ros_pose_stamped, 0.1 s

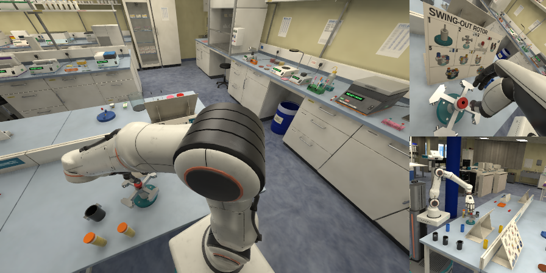R 463 195 184, -1 2 -100, 55 -83 -2, 42, tips 18 35 176, 35 97 177, 9 99 178, -14 58 84, -31 56 76. Base. Camera 12 116 759, 63 -37 -68, -50 -86 0
pose: {position: {x: 0.4629, y: 0.1946, z: 0.1842}, orientation: {x: -0.957, y: -0.290, z: 0.001, w: 0.010}}
gripper: {position: 0.0419}
thumb: {thumb_x: 0.0180, thumb_y: 0.0349, thumb_z: 0.1757}
index: {index_x: 0.0346, index_y: 0.0973, index_z: 0.1773}
middle: {middle_x: 0.0094, middle_y: 0.0989, middle_z: 0.1780}
ring: {ring_x: -0.0141, ring_y: 0.0577, ring_z: 0.0841}
little: {little_x: -0.0305, little_y: 0.0560, little_z: 0.0763}
base: {forward: 0.0000, left: 0.0000, turn_left: 0.000}

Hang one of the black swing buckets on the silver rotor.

pose: {position: {x: 0.4686, y: 0.1420, z: 0.1828}, orientation: {x: -0.941, y: -0.339, z: 0.005, w: 0.012}}
gripper: {position: 0.0436}
thumb: {thumb_x: 0.0206, thumb_y: 0.0338, thumb_z: 0.1765}
index: {index_x: 0.0342, index_y: 0.0993, index_z: 0.1782}
middle: {middle_x: 0.0094, middle_y: 0.0998, middle_z: 0.1780}
ring: {ring_x: -0.0142, ring_y: 0.0573, ring_z: 0.0905}
little: {little_x: -0.0306, little_y: 0.0558, little_z: 0.0793}
base: {forward: 0.0000, left: 0.0000, turn_left: 0.001}
